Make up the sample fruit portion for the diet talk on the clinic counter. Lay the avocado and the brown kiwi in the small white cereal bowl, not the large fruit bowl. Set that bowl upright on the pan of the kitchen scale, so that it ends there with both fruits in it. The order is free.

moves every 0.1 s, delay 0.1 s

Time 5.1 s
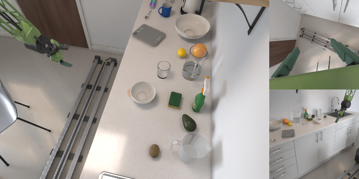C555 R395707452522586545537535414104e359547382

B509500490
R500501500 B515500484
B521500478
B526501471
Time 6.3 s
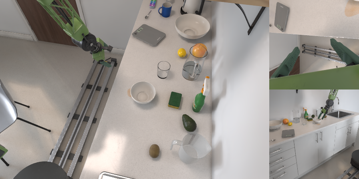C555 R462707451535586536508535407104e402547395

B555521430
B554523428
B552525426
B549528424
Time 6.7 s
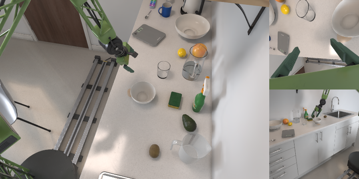C555 R498707439542587527488535407104e428547397

B546530423
B543531423
B539532424
B534532425
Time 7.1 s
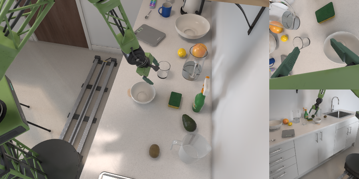C555 R526707416547587517466535413104e449547391

B529531427
B525529429
B521527431
B517525434
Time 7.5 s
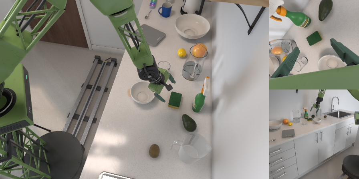C555 R541707386550587506448535422104e461547379

B514523438
B511520442
B508517446
B506515451
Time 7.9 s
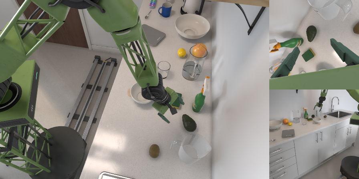C555 R545707355550587497435535433104e466547363

B505512456
B503509462
B502507468
B502506474
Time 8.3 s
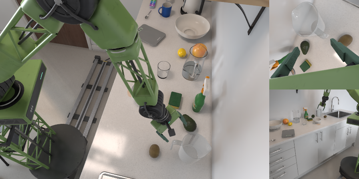C555 R542707332549587490427535442104e465547350

B501505480
B500503486
B500501493
hold
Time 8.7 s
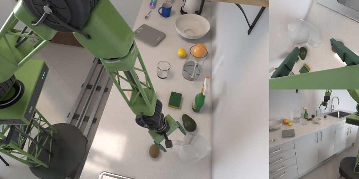C555 R539707322549586488423535446104e463547343

hold
hold
hold
hold
R500505513502499503500
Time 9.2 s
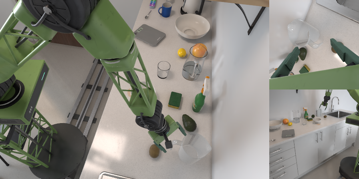C555 R539707322549586487423535446104e463547342

R500509525503497506500
R500511528503497508500
R498511524502498509500
R497511523501498509500
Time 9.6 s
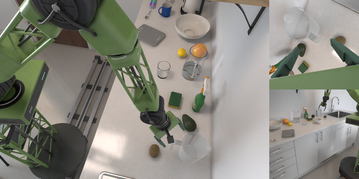C555 R539710330542590492423531445104e465548347

R497510522500498508500
R497509517499499507500
R496509512498500507500
R496510511496500507500
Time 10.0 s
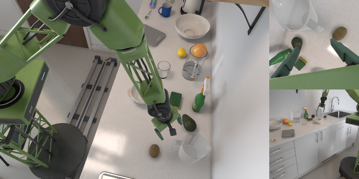C555 R538715339531595493421522443104e469551352

R496510512495499506500
R497511511494500507500
R498513510491501509500
R502513508487501508500
